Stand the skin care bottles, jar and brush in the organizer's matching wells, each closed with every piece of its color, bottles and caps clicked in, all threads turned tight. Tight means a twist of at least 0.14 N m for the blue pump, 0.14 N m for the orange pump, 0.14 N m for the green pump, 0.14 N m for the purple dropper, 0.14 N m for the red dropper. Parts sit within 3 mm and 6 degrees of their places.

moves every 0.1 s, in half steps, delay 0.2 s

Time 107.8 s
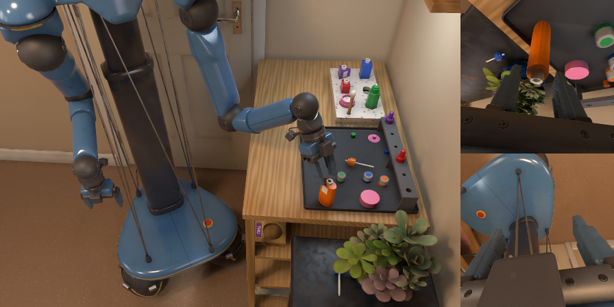C545 R383772458496599513400497492094e363699525 L567721439531587461578500562044e496713503

hold
L502502498
L500500500
hold
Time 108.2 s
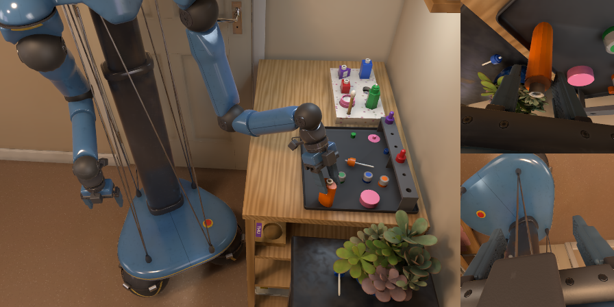C545 R383772458496599513400497492094e363699525 L570726436531587461578500563044e496713503

hold
L500496500
L500482500
L500464500498498498500
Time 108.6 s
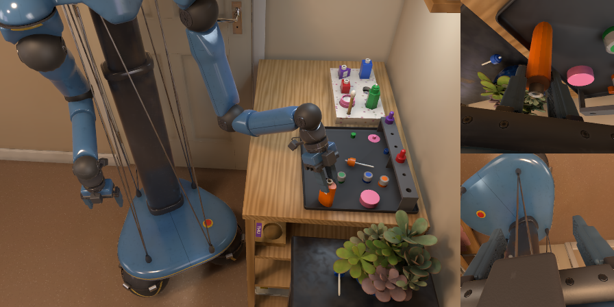C545 R383772458496599513400497492094e363699525 L570726436531587461578500563030e496713503

L502436502494492494490
L506408506492484492500
L511388518490474492500
L519384533490466492500
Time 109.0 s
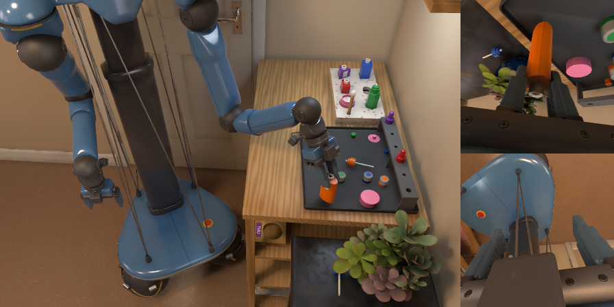C545 R383772458496599513400497492094e363699525 L570716436536584460575499566030e499712500

L530406553492464494500
L539434574492462494500
L550464596492456494500
L555488614494450494500
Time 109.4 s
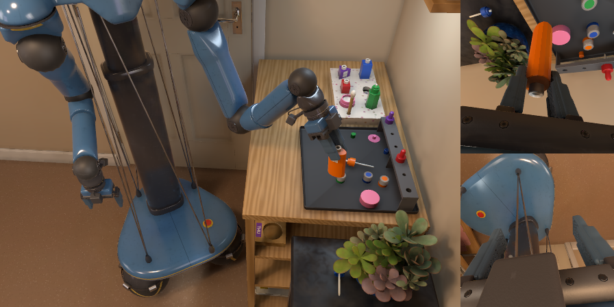C545 R383772458496599513400497492094e363699525 L574695443548580464559501581030e505709496

L559498623494444496500
L559500627492440496500
L561500629494438498500
L559500631494436500500
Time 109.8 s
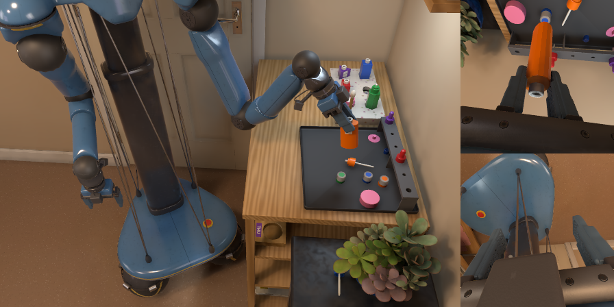C545 R383772458496599513400497492094e363699525 L588690471563576484520505598030e508710503

L557500630494434500500
L555500630494434500500
L555500630494434502500
L553500628494434502500
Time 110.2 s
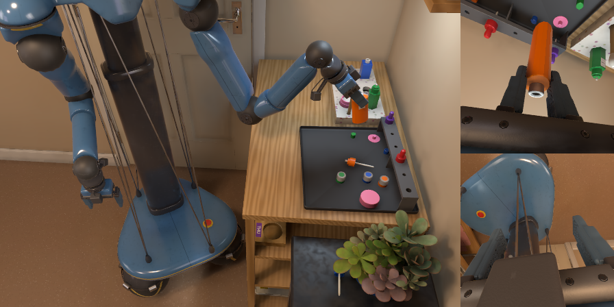C545 R383772458496599513400497492094e363699525 L600691496565576508477509597030e513708507

L553500628494436504500
L551500626494440506500
L549500624494442506500
L549502622494446506500
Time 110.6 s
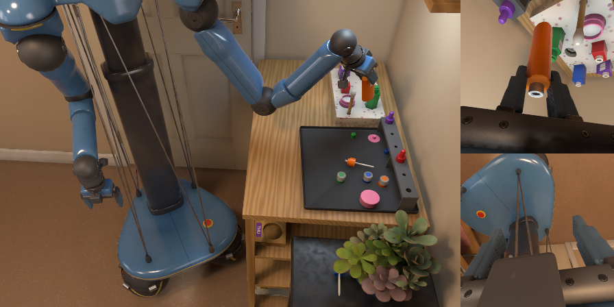C545 R383772458496599513400497492094e363699525 L612691525552578534433513573030e526702512

L547506618496452508500
L544514608496456510500
L534542586496462510500
L525572561496470508500
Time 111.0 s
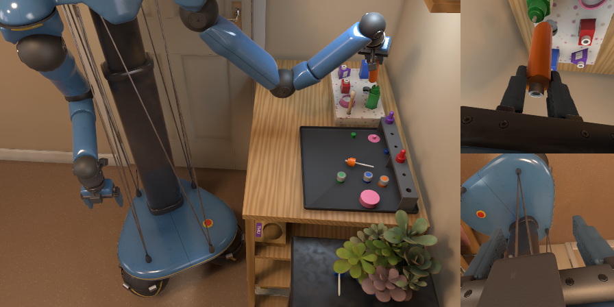C545 R383772458496599513400497492094e363699525 L624692555527583549407510535030e544686524

L513586535496476510500
L503584516496482510500
L502564504498490508500
L500542498498496504500
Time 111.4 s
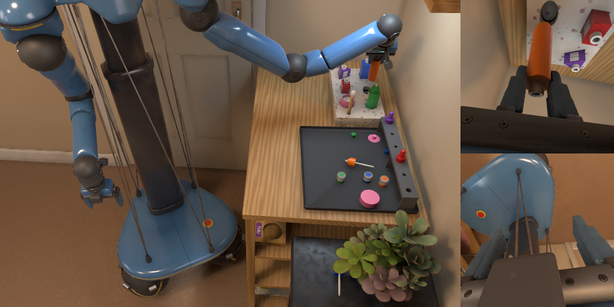C545 R383772458496599513400497492094e363699525 L629708567509586550401503512030e548681528

L498520496
hold
hold
hold
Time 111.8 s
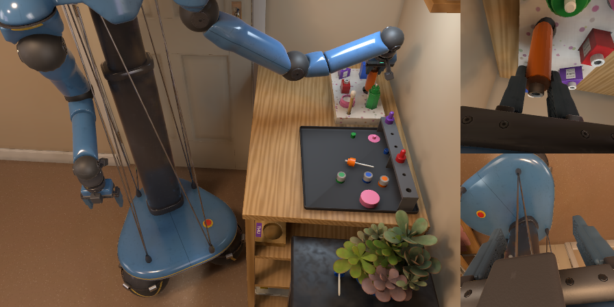C545 R383772458496599513400497492094e363699525 L629716567505587549400501508031e548681528

L498508502502500502500
L496516504504498502500
L498520504
L498522500
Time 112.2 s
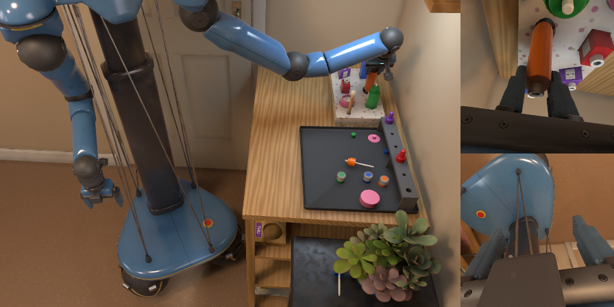C545 R383772458496599513400497492094e363699525 L628717568504586550400500508031e548681528

L498524500
L500524500
L500524500
L500526500498500500500
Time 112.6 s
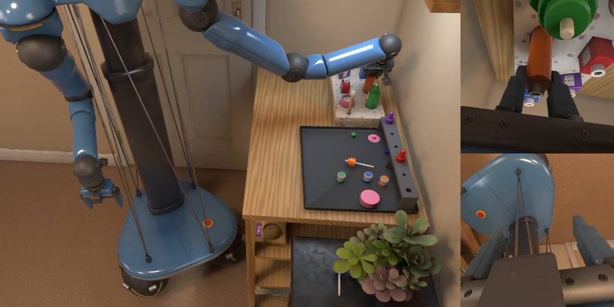C545 R383772458496599513400497492094e363699525 L628722568504586551400500508031e547682528

L498530500496500502500
L498540500494500504500
L498542500
hold
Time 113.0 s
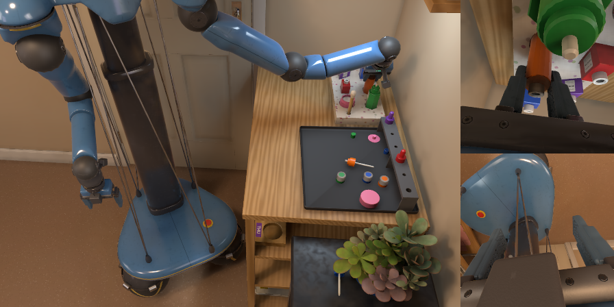C545 R382772458497599514400498492094e363699525 L628724568505586550400501508031e548681528

L498542498
hold
L498540500
L498532500498500504500
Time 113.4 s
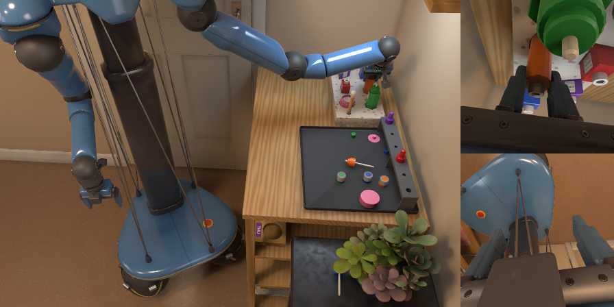C545 R382773458497599514400498492094e363699525 L628724568504586550400500508031e548681528

L500522500
L500514500500500502500
L500508500502500502510
L500506500502500502509
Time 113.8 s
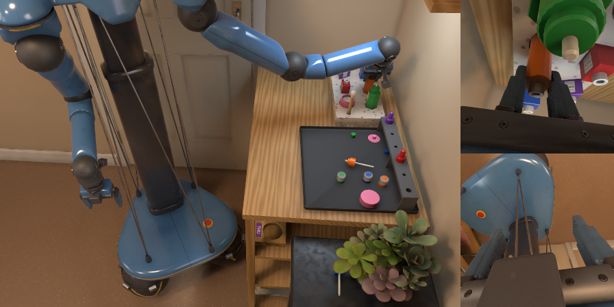C545 R383772458496599513400497492094e363699525 L628724568504586550400500508031e547682528

hold
hold
L500496500
L498484494
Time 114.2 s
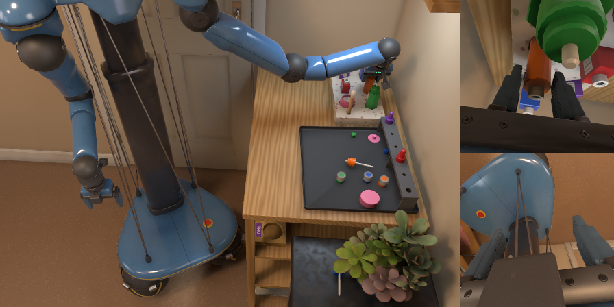C545 R383772458496599513400497493094e363699525 L628725568504586550400500508041e547682528

L497470484498500498500
L497456470492492490500
L494448458485480479500
L486454441473464467497
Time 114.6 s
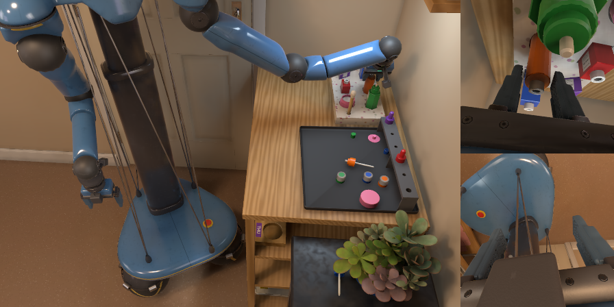C545 R383772458496599513400497492094e363699525 L628722566504586550400500508040e547682527

L481462431460450456500
L477474429452442456500
L477484433448440458493
L475490433443440464500
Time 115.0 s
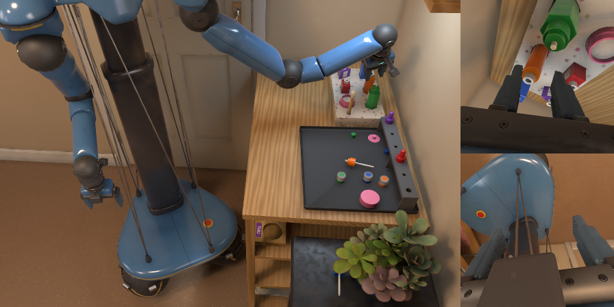C545 R383772458496599513400497492094e363699525 L625711552518593531407526473037e541690526

L473494431439440467496
L471498425437440473500
L467504419437444479500
L470518413451458486500
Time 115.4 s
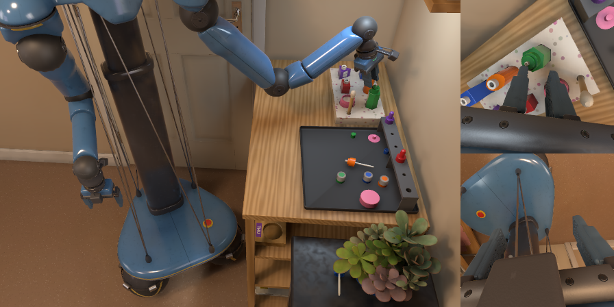C545 R383772458496599513400497492094e363699525 L620709538534594505434527430026e533697526

L478536409468474493500
L496560416482488497500
L513578432494496498500
L526584453
